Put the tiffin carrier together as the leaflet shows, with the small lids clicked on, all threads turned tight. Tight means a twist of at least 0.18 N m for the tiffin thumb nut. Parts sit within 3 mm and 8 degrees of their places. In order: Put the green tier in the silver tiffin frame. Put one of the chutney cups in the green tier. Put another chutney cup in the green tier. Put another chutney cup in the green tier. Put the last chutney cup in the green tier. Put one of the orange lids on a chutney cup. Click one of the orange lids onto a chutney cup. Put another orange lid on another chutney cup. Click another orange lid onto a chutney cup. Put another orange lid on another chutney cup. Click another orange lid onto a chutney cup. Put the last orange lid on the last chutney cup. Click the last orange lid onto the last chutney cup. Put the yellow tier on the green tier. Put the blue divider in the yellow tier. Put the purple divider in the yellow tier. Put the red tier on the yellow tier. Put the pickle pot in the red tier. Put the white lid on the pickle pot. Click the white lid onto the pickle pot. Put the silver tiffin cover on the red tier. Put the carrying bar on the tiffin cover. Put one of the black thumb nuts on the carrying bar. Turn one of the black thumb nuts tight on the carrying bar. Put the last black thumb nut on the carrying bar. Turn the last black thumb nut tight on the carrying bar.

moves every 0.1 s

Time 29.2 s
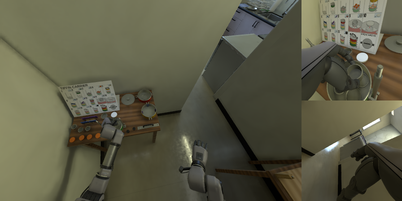C557 R577684276544588517517473595096t515488623i526605624m505606625r484606622l460602603e563648162 L427697329521593531586497448021t514478624i523429625m505455563r488457555l472460551e436657218 E512558

L501510516
hold
Lt505484497l500499500
hold
L500501500
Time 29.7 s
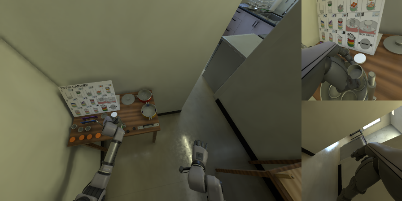C557 R577684276544588517517473595096t515488623i526605624m505606625r484606622l460602603e563648162 L428699332521593531586497449021t516478624i523428625m505455563r488457555l472460551e436657222 E512558

L500503499500500499500
L501507497
L501513497499500499500t502484496
L501519499
L500521500
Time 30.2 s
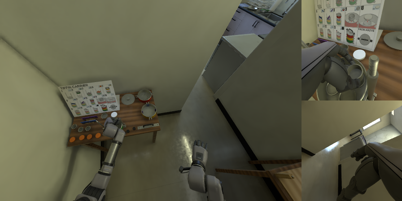C557 R577684276544588517517473595096t515488623i526605624m505606625r484606622l460602603e563648162 L428705331523593530586496449021t515478624i523428625m505455563r488457555l472459551e436657221 E512558

L500520500
L500517500
L500513500
L500508500
L500505500
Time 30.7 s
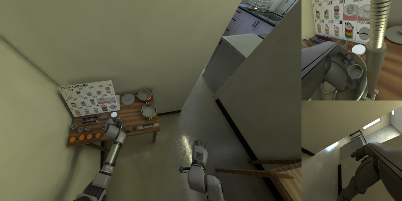C557 R577684276544588517517473595096t515488623i526605624m505606625r484606622l460602603e563648162 L428712331523593530586496449021t515478624i523428625m505455563r488457555l472459551e437657222 E512558

hold
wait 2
Lt502488498i499511498
L500499500t501496499i500504499
L500498500t500501500i500499500
L500495500
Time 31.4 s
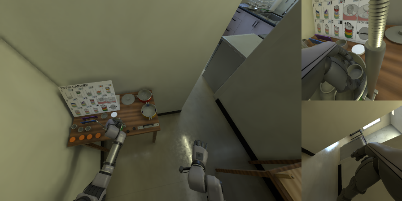C557 R577684276544588517517473595096t515488623i526605624m505606625r484606622l460602603e563648162 L428712331523593530586496449023t515479624i523427625m505455563r488457555l472459551e437657222 E512558

L500485500t500501500
L499474497i500499500
L496468485t500503500i500497500
L491467469t500506500i500495500m500501503r500501503l500501502
L485475456t500505500m500500506r500503506l501502505
